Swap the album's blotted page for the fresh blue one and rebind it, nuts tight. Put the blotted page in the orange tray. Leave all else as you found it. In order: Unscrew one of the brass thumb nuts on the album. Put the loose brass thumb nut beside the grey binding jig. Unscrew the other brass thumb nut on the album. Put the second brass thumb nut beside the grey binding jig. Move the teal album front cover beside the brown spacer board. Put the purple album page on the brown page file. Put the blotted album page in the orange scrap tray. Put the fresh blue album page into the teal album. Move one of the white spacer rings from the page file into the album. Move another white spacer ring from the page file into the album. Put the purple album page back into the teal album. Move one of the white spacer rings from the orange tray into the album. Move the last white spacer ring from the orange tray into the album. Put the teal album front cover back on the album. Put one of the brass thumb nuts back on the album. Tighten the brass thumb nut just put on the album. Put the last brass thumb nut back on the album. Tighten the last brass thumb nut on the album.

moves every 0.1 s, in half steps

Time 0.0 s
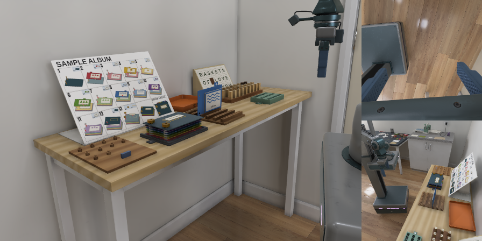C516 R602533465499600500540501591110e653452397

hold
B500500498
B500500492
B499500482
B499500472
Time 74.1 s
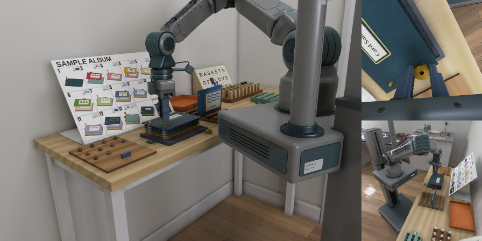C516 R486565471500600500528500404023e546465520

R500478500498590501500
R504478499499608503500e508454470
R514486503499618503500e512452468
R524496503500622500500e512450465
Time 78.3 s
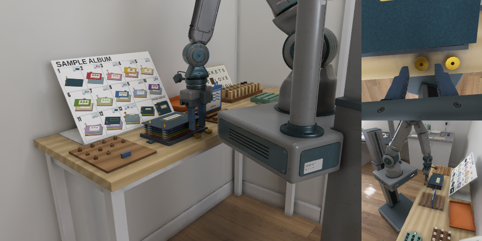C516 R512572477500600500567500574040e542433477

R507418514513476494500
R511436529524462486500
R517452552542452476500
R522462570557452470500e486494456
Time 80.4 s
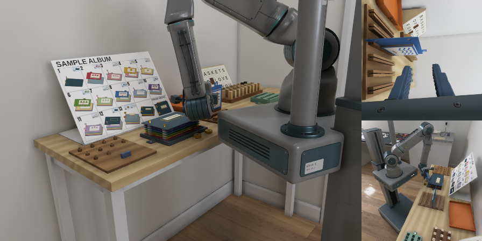C516 R523552508518503598499400504033e504462454

R499500498 B500500545
B500500559
R499500498 B500500568
R499500498500498500500 B500500575
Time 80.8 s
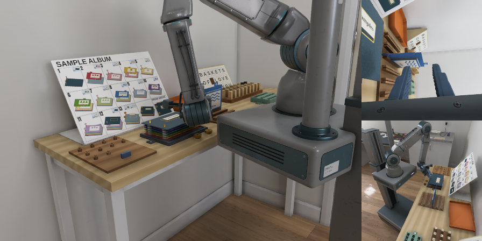C516 R511552495502503600499400503033e502462441

B500500578
B500500578
B500500573
B500500565
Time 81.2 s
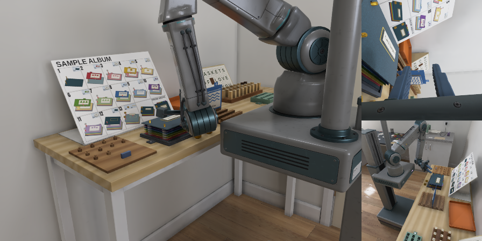C516 R500552477480503598498400503033e503462421

B500500554
R501500502 B500500540
B500500524
R501500504
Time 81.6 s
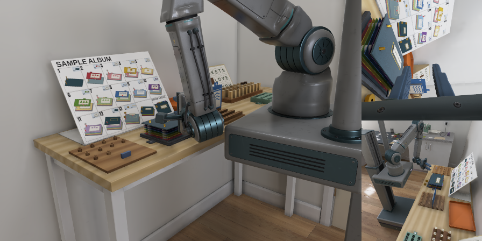C516 R496552467470503595498400503033e505462410

R501500504500502500500
hold
hold
hold
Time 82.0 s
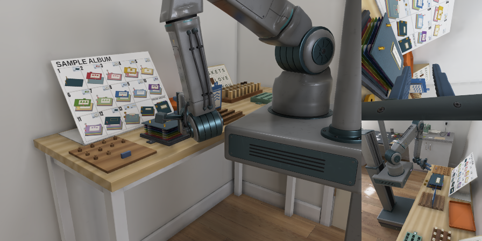C516 R496552468471503596498400503033e505462411

hold
R502516499498500497500
R502536499495500493500
R502562496493498490500
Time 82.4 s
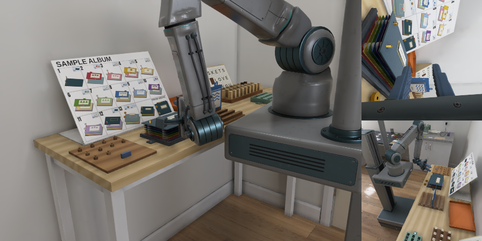C516 R497557468471506596495400505033e503465411

R502576496492498489500
R501564502494498492500
R500540510
R496516519499500498500
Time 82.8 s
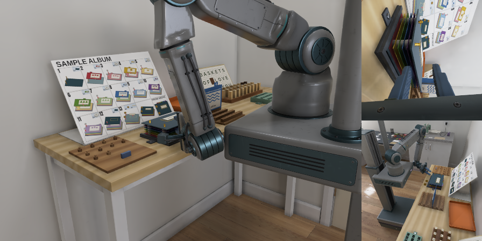C516 R497568469470510595490401508033e498475409

R493506525
R491500526
R492500523
hold
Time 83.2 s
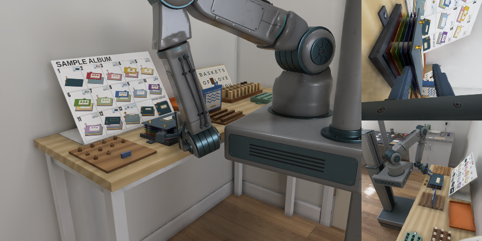C516 R495568473471511595490401508033e497475412

R499500506
hold
R500500500500500500490
hold
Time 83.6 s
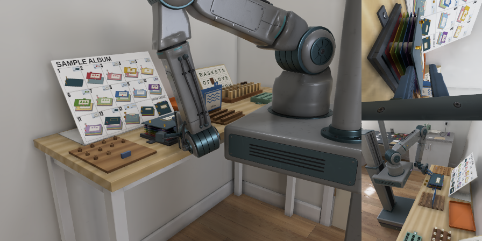C516 R495568474471511595490401508023e497475413

hold
hold
R500498500500500500490
hold
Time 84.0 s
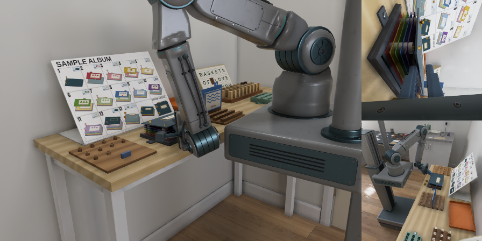C516 R495568474471511595490401508013e497475413

hold
hold
R499500506
R497500514
R495502521
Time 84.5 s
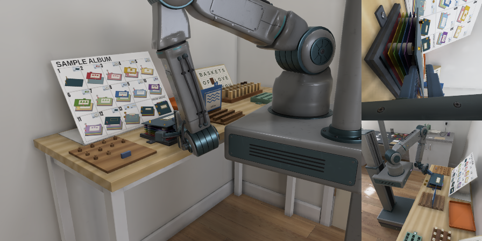C516 R495568475471511595490401508013e497475413

R493502522
R495500518
hold
hold
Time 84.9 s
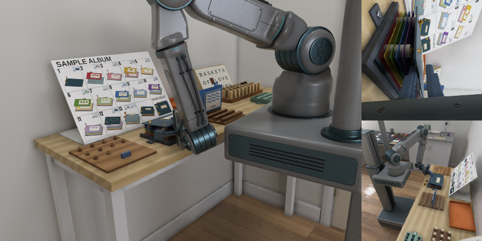C516 R494568478471511595490401508013e496475415

hold
R500500500500500500487
hold
hold
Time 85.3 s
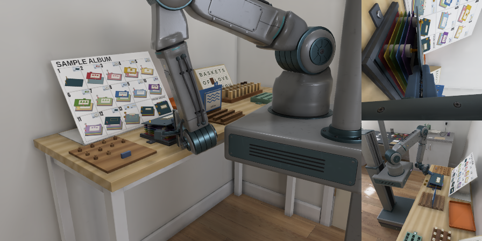C516 R494568478471511595490401508002e496475415

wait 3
R500488500
R499478498500498500500
R492468489501496502500
R485468474502492503500
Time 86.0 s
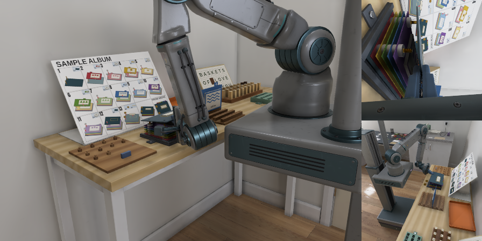C516 R493565477470511595490401508002e498471415

R471472452502486503500
R462482434502480503500
R447492413502474506500
R436498398502468506500
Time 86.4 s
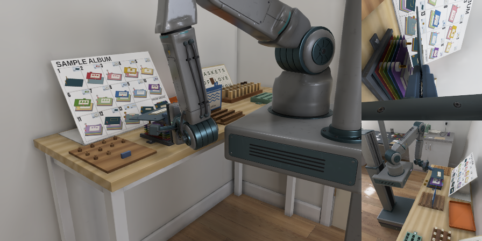C516 R486561465458509590491401506002e502468409

R432500389503466505500
R434502388505466507500
R436508394503468508500
R443514403502470506500
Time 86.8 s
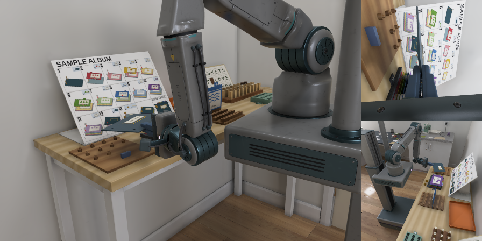C516 R472562443438505578495400502002e506471399

R455526424501476504500
R467534442502482503500
R479534463501488502500
R488526479
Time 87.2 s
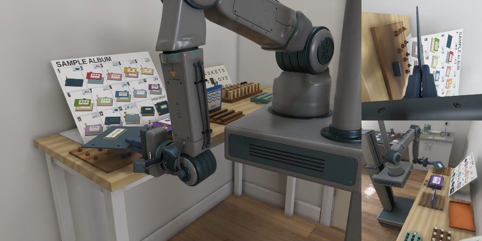C516 R464568430428503569497400501002e506478393

R494514492500496500500
hold
hold
hold
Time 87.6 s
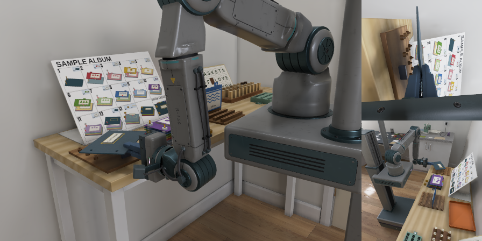C516 R463570429426503568497400501002e506480392

hold
R501510504500502500500
R501520509
R502530510
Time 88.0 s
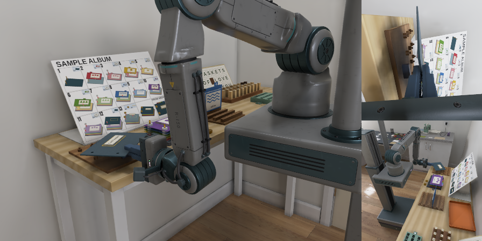C516 R464572430427503568496400501002e505482392

R501532509500502500500
R502528506
R499520503
hold
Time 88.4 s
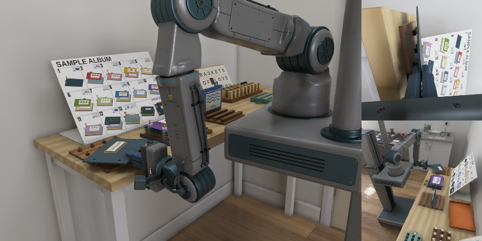C516 R464577431428503569496400501002e503487391

R500502500
hold
hold
R500500500500500500513
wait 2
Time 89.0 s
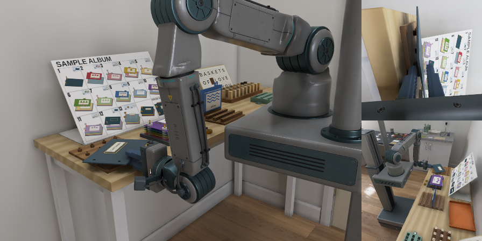C516 R464578431428503569496400501015e503487391

hold
R505500497
R510500490
R522500480
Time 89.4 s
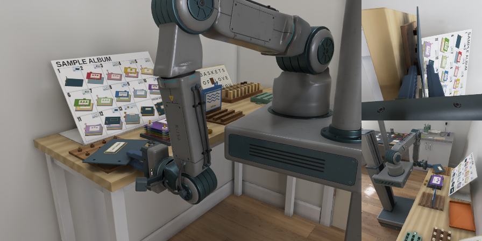C516 R465578430428503569496400501015e503488391

R534502469
R538502467
R528500473
R517492486
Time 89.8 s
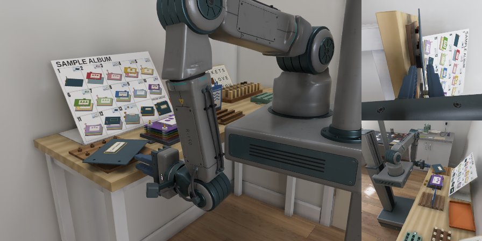C516 R471578424428503569496400501015e506488386

R507478495
R502456503497500499500
R501436512494500495500e508418536
R498432533484502484540e510388564
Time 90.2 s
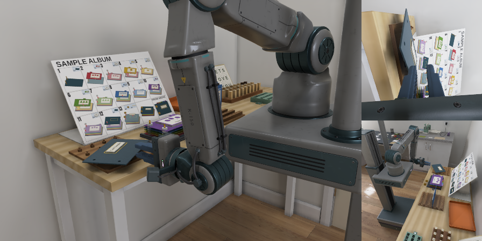C516 R472568425428507569494400504015e508479389

R493442561471502472540
R493458585457502459540
R496470600450502449538
R502478608447502444500
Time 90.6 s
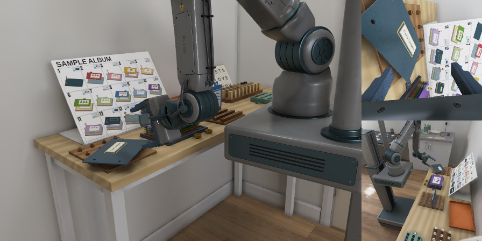C516 R471561442438548562466412533091e514449414

R510484612447502444500
R519490601453500450500
R523498579463498460500
R522504560470498467500
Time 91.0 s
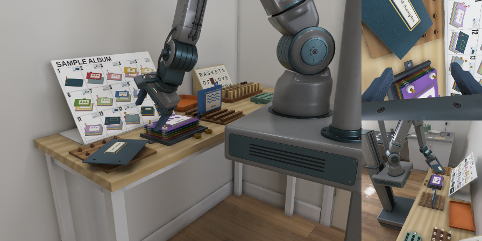C516 R476559460458581542442441556091e531430441

R523506554474500469500e532482529
R523506554475500471500
R521506548477498474500
R518504543480498478500e514500573
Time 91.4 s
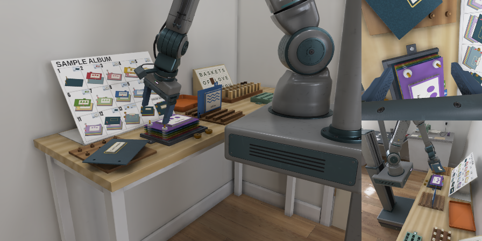C516 R479560470473593527433462565091e536428447

R520502542480498478500e516502589
R521502541480498478500e517506591
R520504540480498478500e515512585
R527514549476498476500e513522596
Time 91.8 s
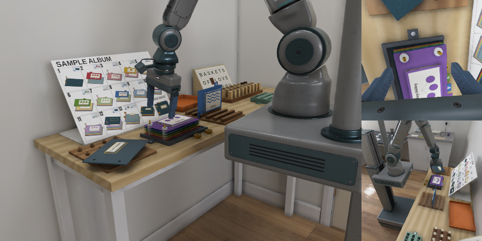C516 R483560478487598513429482568091e539429465

R535524561472498473500e509534608
R533538555478498479500e497538594
R522548536488498486500e483538563
R510548515
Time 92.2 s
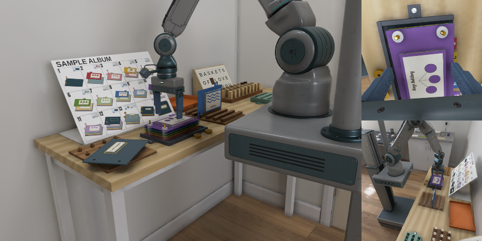C516 R488568487500600500427500568091e539436483

R503542505499500498500
R501526502
hold
hold
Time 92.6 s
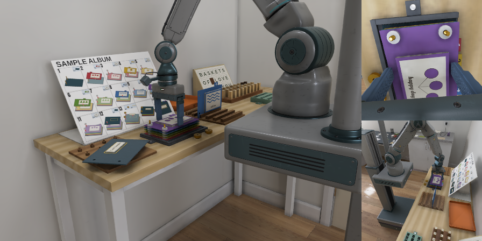C516 R488573488500600500427500568091e536439485

hold
R497502499
R494504499500498500500
R493504497
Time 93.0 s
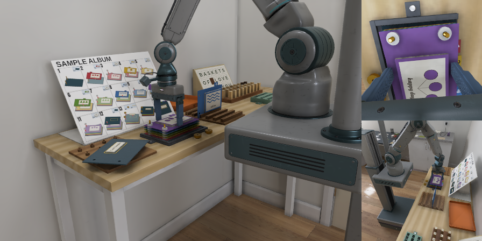C516 R488573488500600500426500568091e535439485

R494504499500498500460
R497502499500498500460
R498500501500498500460
R500500500500500500490
R499498498500500500490
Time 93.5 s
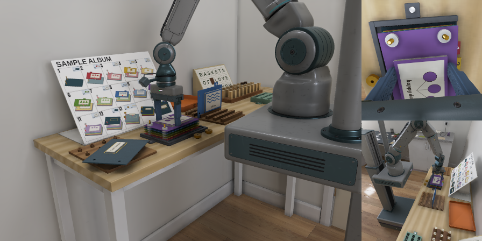C516 R487573487500600500426500567079e534440485

R500488500500500500490
R500476500
R502462499
R506456498
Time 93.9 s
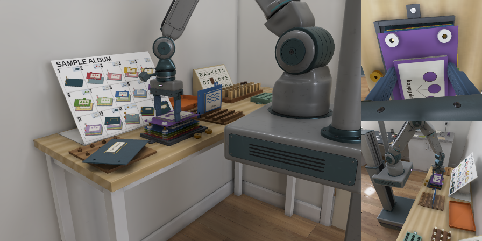C516 R487568487500600500426500567079e537438484

R522460497
R541470496
R566484490500498500500
R585496492
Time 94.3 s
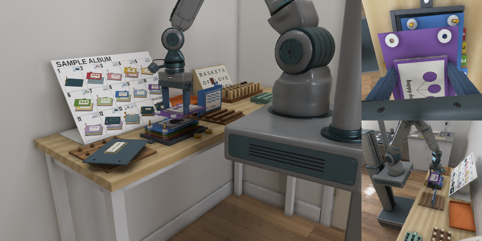C516 R497563486500600500425500567079e545432480

R597504503499498498500
R599508519
R595512546
R592514570
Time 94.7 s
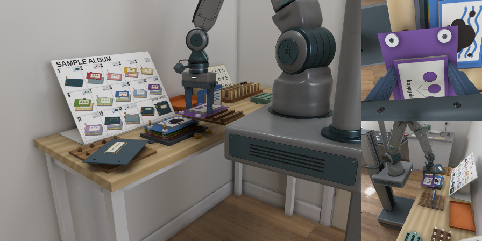C516 R516565491500600500425500566079e555428480

R588518592
R585518604
R579518606502498499500
R574518600
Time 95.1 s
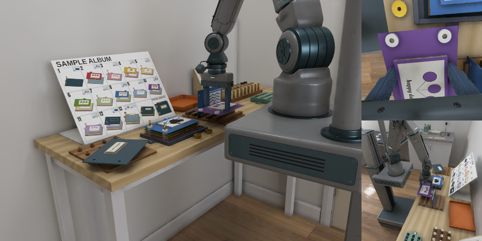C516 R533568512500600499424500565079e566430489

R560522580502500499500
R545526561
R526530538
R513532518
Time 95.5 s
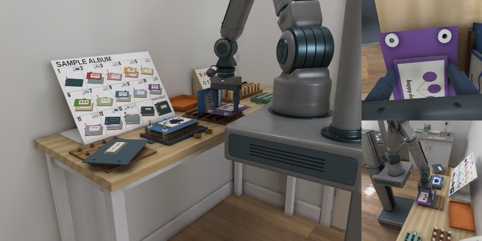C516 R541574523500600500425500566079e571435498

R505528507
R501520502
R500510500
hold
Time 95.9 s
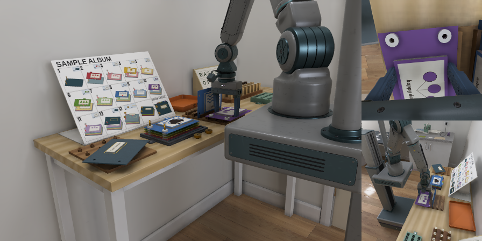C516 R542578523500600500425500566079e569438501

R499500498
hold
hold
R500500500500500500513
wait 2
